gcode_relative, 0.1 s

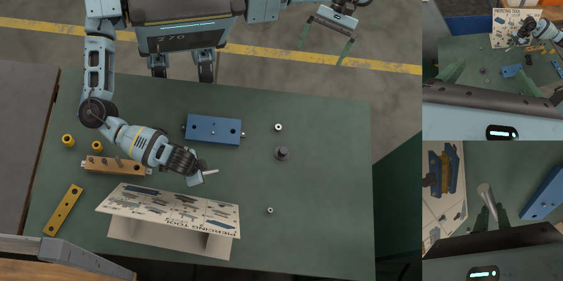R 550 -13 946, -3 34 -94, -100 -9 0, 19. L 348 348 1309, 64 -46 -62, -62 -78 -6, 110. Base. Camera 931 -120 2349, -33 11 -94, 16 99 5

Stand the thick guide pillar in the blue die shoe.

T1 G91 G1 X-6.3 Y3.8 Z5.3 A-3.0 B-0.7 C6.3 S0.0
